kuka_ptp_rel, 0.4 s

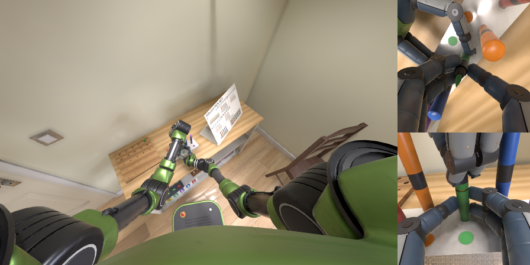R joints -19 3 53 113 -54 -37, 542 48 65, 88 46 -11, 46 -89 0, 8, tips 0 -13 144, 12 12 146, -12 12 146. L joints -25 17 80 -33 -91 -101, 550 53 111, -7 -9 -99, 55 83 -12, 5, tips 0 12 144, 12 -12 146, -12 -9 145. Torso joints 747. Base. Camera 103 -11 939, 53 -8 -84, -15 -99 0

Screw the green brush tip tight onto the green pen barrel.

R: PTP_REL {A1 0.02, A2 0.04, A3 -0.06, A4 0.00, A5 -0.02, A6 -0.01}
R: GRIP(0.0)
L: PTP_REL {A1 2.56, A2 -3.95, A3 5.36, A4 17.90, A5 18.82, A6 -46.28}
L: GRIP(0.0)
L: SET_thumb({thumb_x 0.0, thumb_y -3.5, thumb_z -1.9})
L: SET_index({index_x 0.0, index_y 2.7, index_z -1.0})
L: SET_middle({middle_x 0.0, middle_y 2.8, middle_z -1.5})
